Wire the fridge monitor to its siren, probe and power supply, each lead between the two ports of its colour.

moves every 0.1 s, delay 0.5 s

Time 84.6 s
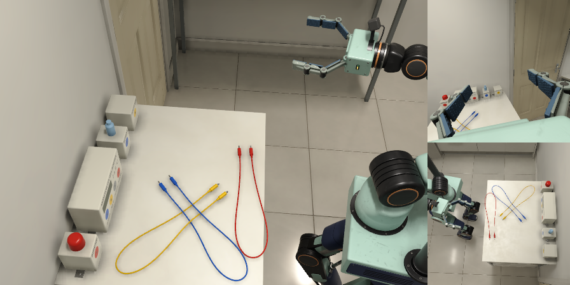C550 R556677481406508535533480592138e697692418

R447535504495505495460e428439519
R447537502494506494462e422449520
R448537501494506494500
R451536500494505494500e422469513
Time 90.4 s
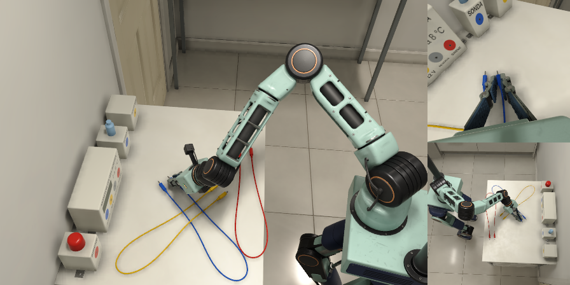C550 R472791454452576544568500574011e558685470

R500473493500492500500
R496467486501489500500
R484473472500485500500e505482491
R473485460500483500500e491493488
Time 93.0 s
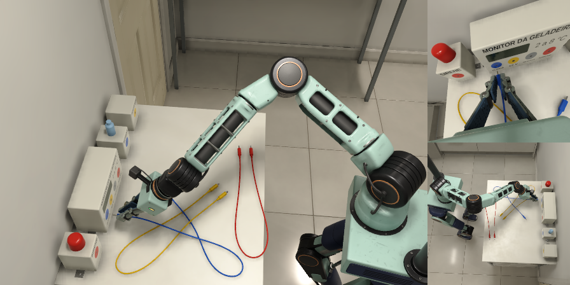C550 R438780417436576506509500600011e547687460

R493500501
hold
hold
hold
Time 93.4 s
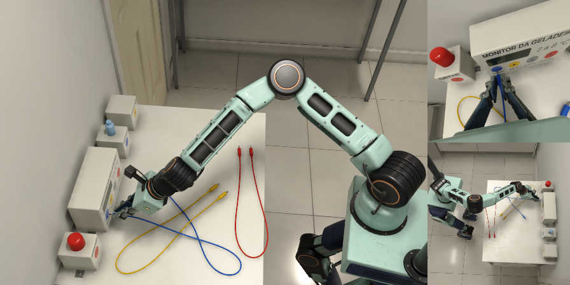C550 R435780418436576506509500600011e545688459

R493499501
R488498501
R486498501
R485498501e495503495
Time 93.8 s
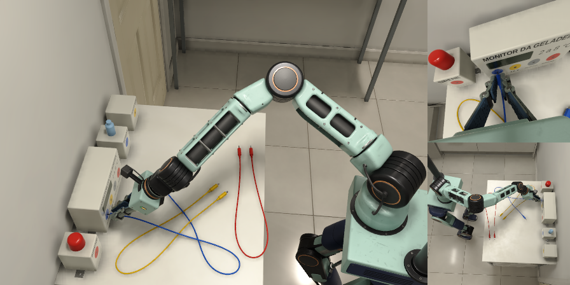C550 R433780418436577506509500600011e544690458

R485498502e496502496
R490498501e498501498
R495500501e501499501
R501501500
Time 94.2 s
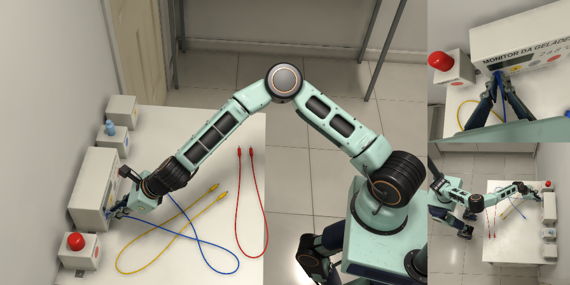C550 R432780418437577506509500600010e543691457

R502501500
hold
hold
R501501500500500499520
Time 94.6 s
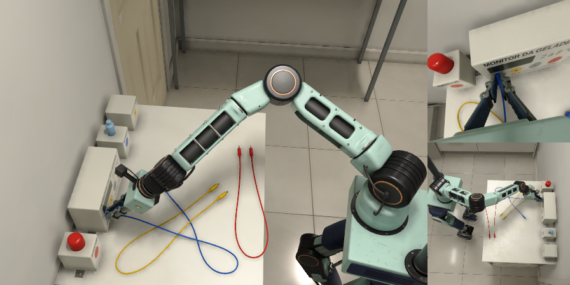C550 R431780418438578506509500600010e543690456

hold
hold
hold
hold
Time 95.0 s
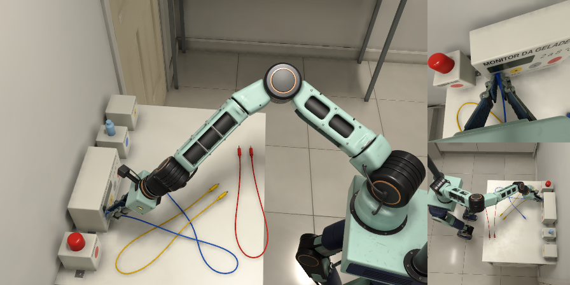C550 R431780418435576506509500600010e543690457

hold
hold
hold
R504494499500502501500
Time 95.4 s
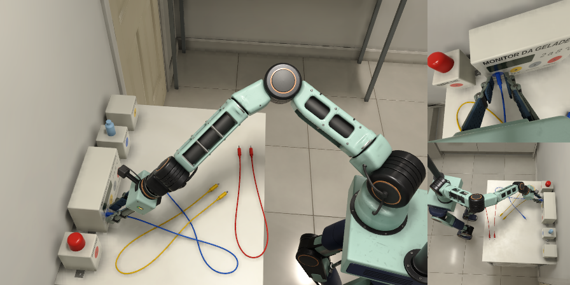C550 R431780418436577506509500600031e543690457

R510487500500506502500
R519482504501512504500
R527483508501517505500
R531492516502521506500
R532502525503524506500e502499501
R532507528503525506500e497510504
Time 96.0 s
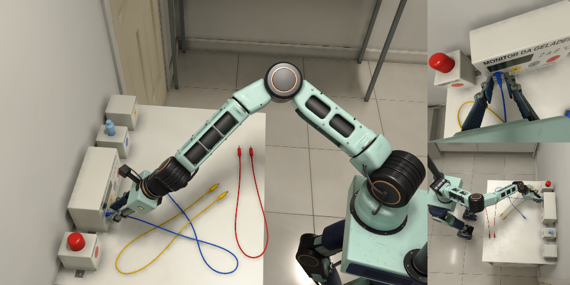C550 R433778418435576508513500599031e544687457

R533508528504525506500
R532509527504524506500
R532511526505523505500
R528516522504520503500
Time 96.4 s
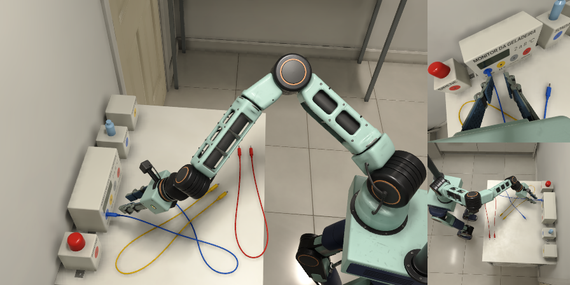C550 R446774425434569530541500591031e547682457

R522519516504516502500
R516519512503511501500
R510515507502506501500
R504508503501503501500
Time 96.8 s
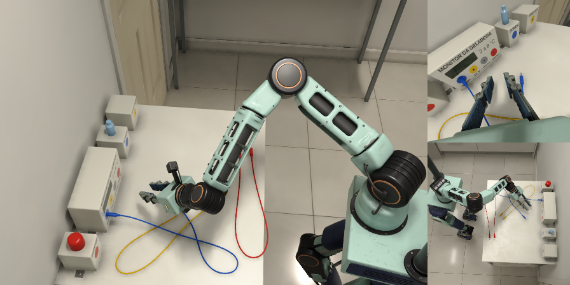C550 R460777437443561555570501572031e544687457

R501503501
hold
hold
hold
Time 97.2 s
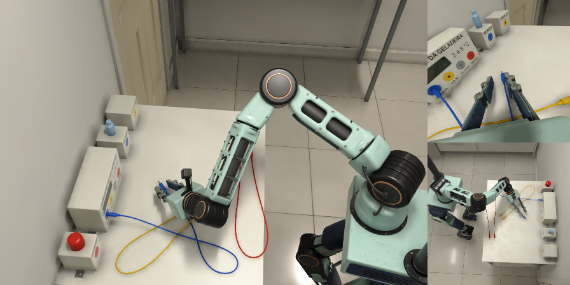C550 R466784442451558566580500560031e541692455

R498505505
R495510510499500499500
R495512512e500505502
R495511510
R496509507
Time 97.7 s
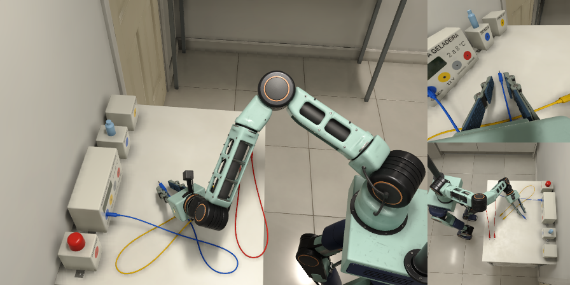C550 R467785442452557567581500558031e540694455

R497508504
R499505502
hold
R499504501500500500469
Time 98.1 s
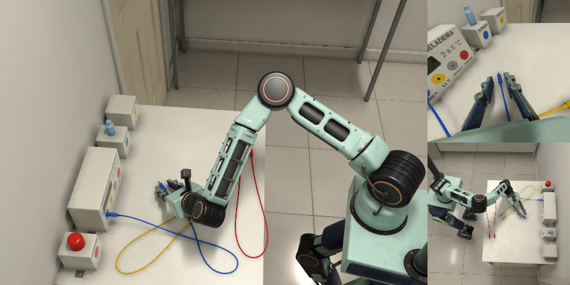C550 R465789446453558566581500558031e540696456

hold
hold
hold
hold
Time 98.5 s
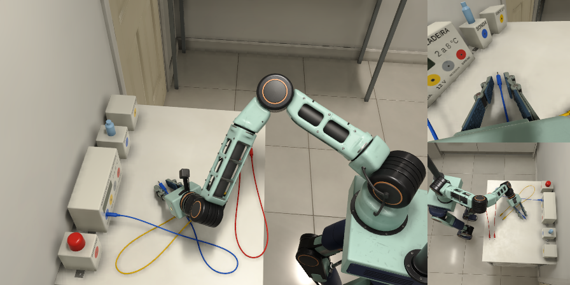C550 R464791447452557567581500558031e540697456

hold
hold
hold
hold
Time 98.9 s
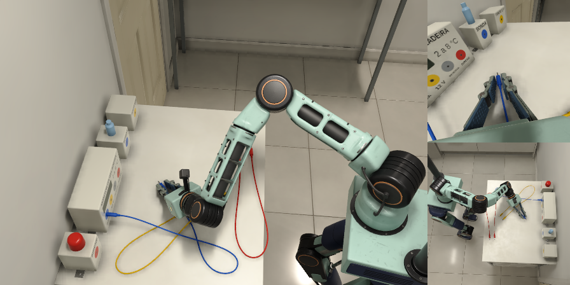C550 R464791448453557567582500558011e540698456

hold
R500496499499498499500
R500487498499495499500
R501473502500491500500
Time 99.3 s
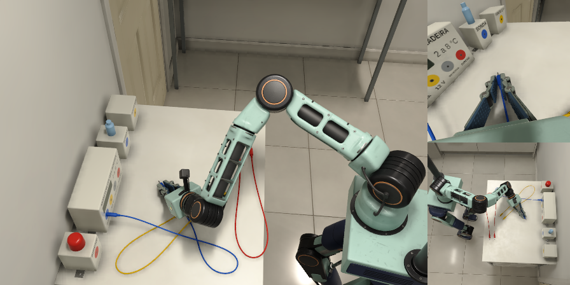C550 R464791448452557567582500558010e540698456

R500467507500487500500e529474522
R494472523500481500500e543480537
R488483540500477501500e553484542
R485492549500475501500
R485495552500474500500
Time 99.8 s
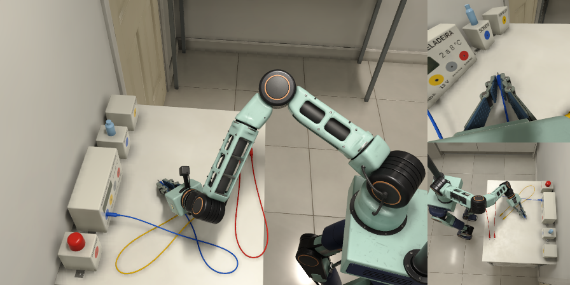C550 R464788447450558564578500562010e541695457

R485497552500475500500e548498529
R486499549500476501500e537504522
R485504540500478501500
R484508530500482500500
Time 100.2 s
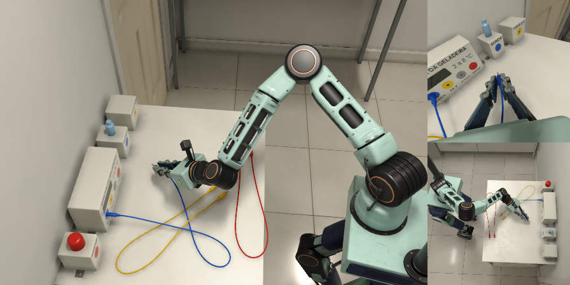C550 R460777462431558544554500584010e564685474

R483510516500488500500
R483509505501493500500
R485506501
R487502501500499500500
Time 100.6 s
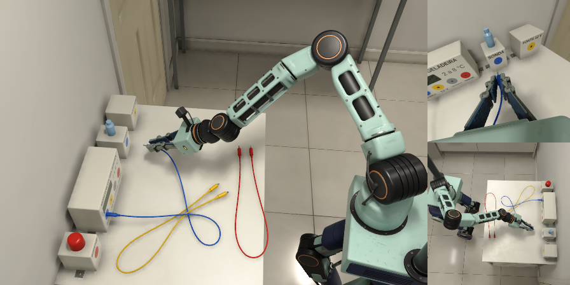C550 R454777480421558521525500597010e577684483

hold
R498500500
hold
hold
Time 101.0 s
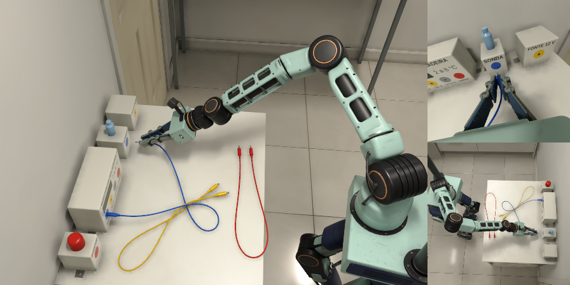C550 R447780486419558507508500600010e577690485

hold
hold
hold
R496500500
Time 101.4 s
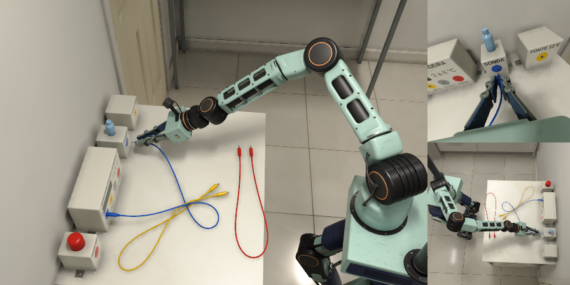C550 R444780486419558507508500600010e574691484

R492500500
R491500500
R493500501
R493500501
R493500500
hold
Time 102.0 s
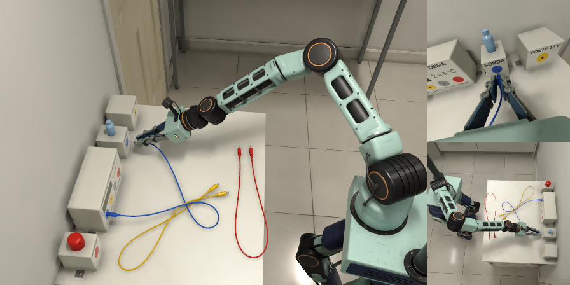C550 R443780486419558507508500600010e574691484

hold
hold
R493499501
R489498501
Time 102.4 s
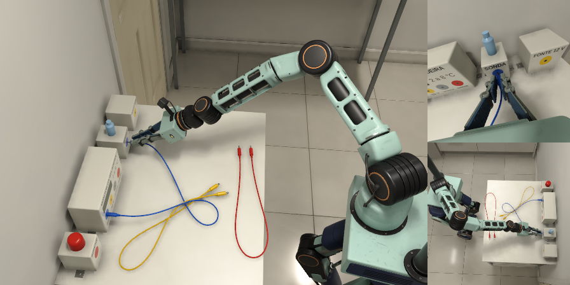C550 R440780486419558507508500600010e570691482

R487498501
R485497501
hold
R491497501
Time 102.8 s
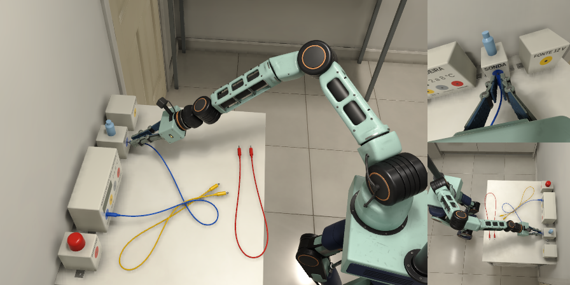C550 R440780486419558506508500600010e570691482

R496499501
R501500500501500503500
R502500500
hold
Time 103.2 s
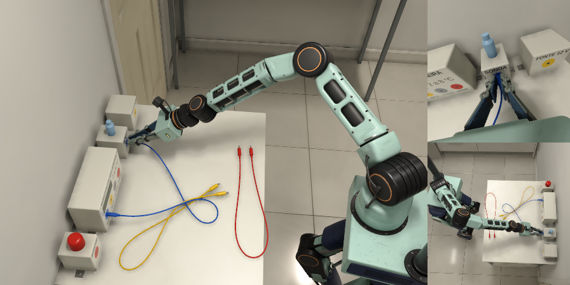C550 R437780486420560506508501600010e566690479

hold
R502499500500500500520
hold
hold
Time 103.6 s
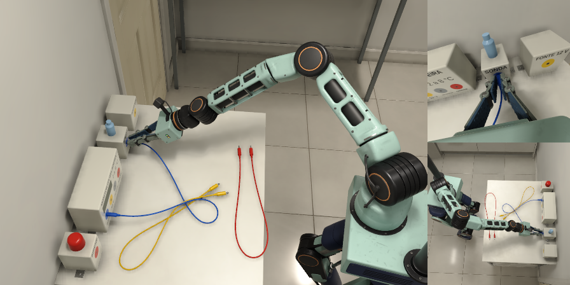C550 R437780486419558507508500600010e568691481

hold
hold
hold
hold
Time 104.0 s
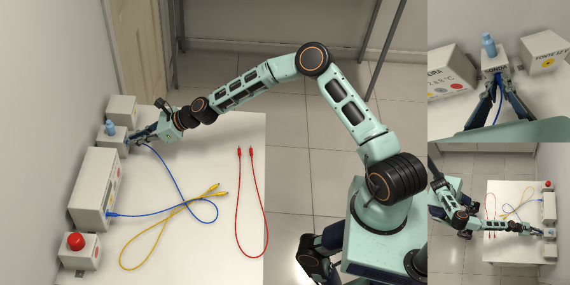C550 R438780486418557507508500600023e569692482

hold
R505494499500497500500
R511487498500493499500
R520482495500487499500
R526483491500482499500
R530489486501477498500
R530497482502474498500
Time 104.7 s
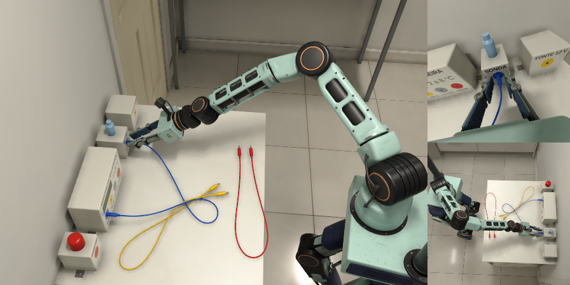C550 R438780486418557507508500600031e569692482

R530502480502472498500
R530502480501473498500e511509508
R532502479501472498500e507510507
R531502480501473498500e501508504
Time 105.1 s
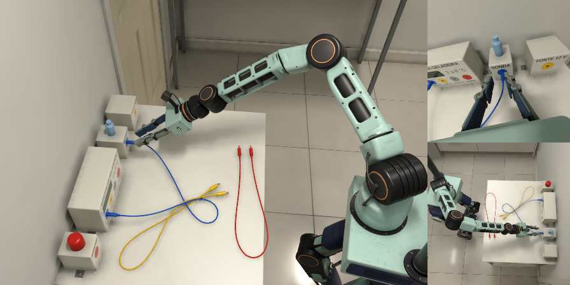C550 R446774484419558493491500600031e577686483

R530502480502473498500e496507502
R530503480502473499500e493508501
R529503481501472499500
R528502482501472498500
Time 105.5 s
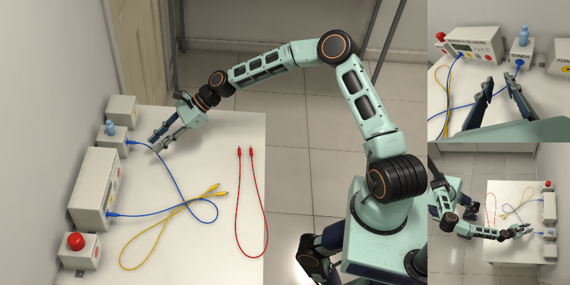C550 R459773476429561464453498588031e583687486

R526502483502473498500
R524502483502473499500
R521502484502473499500
R519502485502473499500
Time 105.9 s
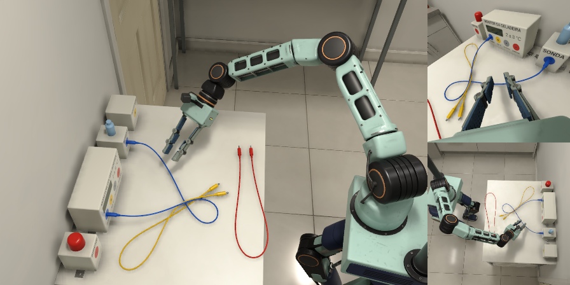C550 R472773468449563442423497563031e583689487

R517502486502473499500
R515502488502473499500
R513502488502473500500
R511502488502473500500
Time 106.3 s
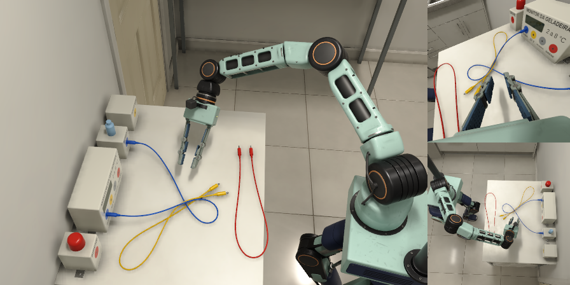C550 R485774460481566427403497523031e575694486

R509502490502473500500
R507502491502473501500
R505501492502474501500
R504501493502474501500
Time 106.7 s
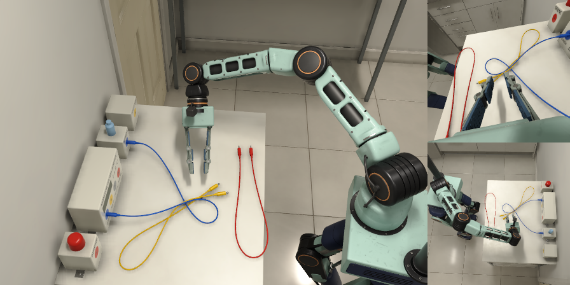C550 R492775455507568427401497488031e566698482

R502502494502473501500e473504473
R500502494502474501500
R499501495502474502500
R498501496502473502500
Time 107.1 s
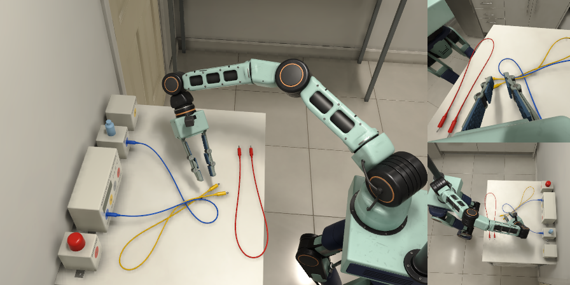C550 R496775451535570438414497449031e554702474

R498501496502473502500
R498502495502474501500
R499502495502473501500
R499504495502474502500
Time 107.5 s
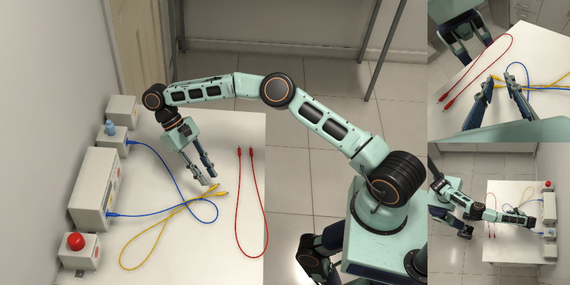C550 R497776448556573460444497417031e541704461

R503510493501477502500
R507517492501480502500
R508519492501486501500e501492497
R506515494500493501500
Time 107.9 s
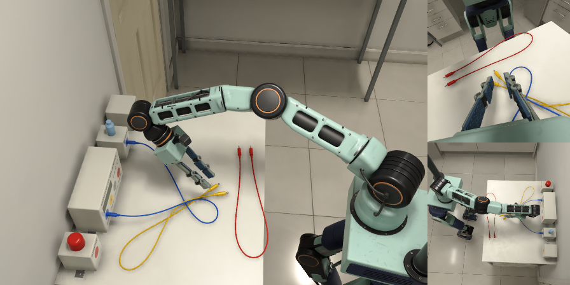C550 R496776446564575483477498403031e536704454

R503508497
hold
R500500500500500500500
R500500500
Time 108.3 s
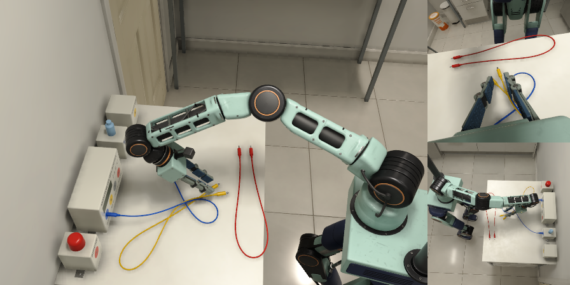C550 R497781444564576508512500401031e535700450

hold
hold
R505504502
R510507503
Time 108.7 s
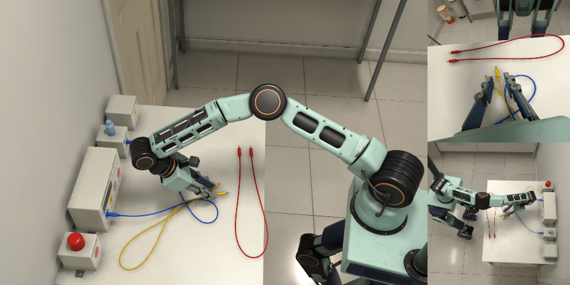C550 R499785442563577512519500402031e535699450

R512509504
R511509504500499500500
R509509504
R506508503
